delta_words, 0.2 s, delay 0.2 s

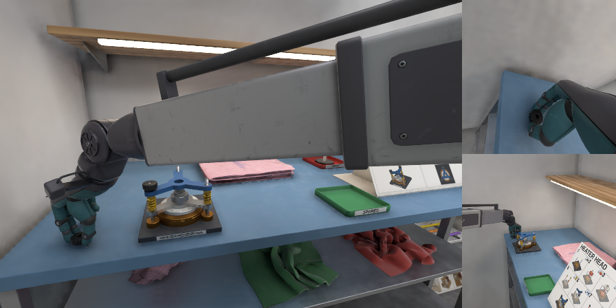R -295 274 368, 0 100 0, -92 0 38, 23, tips 15 26 122, 23 64 123, 7 64 123, -9 32 78, -18 32 70. Base. Camera 291, 1 26 96, 100 -2 0

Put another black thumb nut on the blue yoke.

R right 1 up 11 close 17t501513497i499494499m499494497r500498493l501499493 B500500500
